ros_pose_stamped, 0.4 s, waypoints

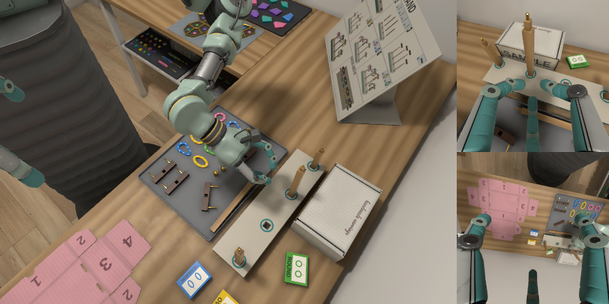R 452 22 436, 0 0 -100, 0 100 0, 142, tips 0 -82 147, 71 41 147, -71 41 147. L 525 394 108, 60 48 -64, 79 -48 38, 30, tips 0 23 147, 20 -12 147, -19 -12 147. Base. Camera 742 191 690, -46 23 -86, 50 87 -3
right_pose: {position: {x: 0.4524, y: 0.0225, z: 0.4357}, orientation: {x: 0.000, y: -1.000, z: 0.001, w: 0.001}}
right_gripper: {position: 0.1421}
right_thumb: {thumb_x: 0.0000, thumb_y: -0.0818, thumb_z: 0.1467}
right_index: {index_x: 0.0707, index_y: 0.0408, index_z: 0.1467}
right_middle: {middle_x: -0.0707, middle_y: 0.0408, middle_z: 0.1467}
left_pose: {position: {x: 0.5249, y: 0.3940, z: 0.1083}, orientation: {x: -0.750, y: -0.508, z: -0.422, w: 0.031}}
left_gripper: {position: 0.0295}
left_thumb: {thumb_x: 0.0000, thumb_y: 0.0227, thumb_z: 0.1465}
left_index: {index_x: 0.0199, index_y: -0.0116, index_z: 0.1465}
left_middle: {middle_x: -0.0195, middle_y: -0.0115, middle_z: 0.1466}
base: {forward: 0.0000, left: 0.0000, turn_left: 0.000}

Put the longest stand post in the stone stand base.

right_pose: {position: {x: 0.4526, y: 0.0224, z: 0.4356}, orientation: {x: 0.000, y: -1.000, z: 0.001, w: 0.000}}
left_pose: {position: {x: 0.5210, y: 0.3520, z: 0.0891}, orientation: {x: -0.697, y: -0.674, z: -0.245, w: 0.018}}
left_gripper: {position: 0.0299}
left_index: {index_x: 0.0202, index_y: -0.0119, index_z: 0.1467}
left_middle: {middle_x: -0.0197, middle_y: -0.0118, middle_z: 0.1467}
base: {forward: 0.0001, left: -0.0001, turn_left: 0.000}
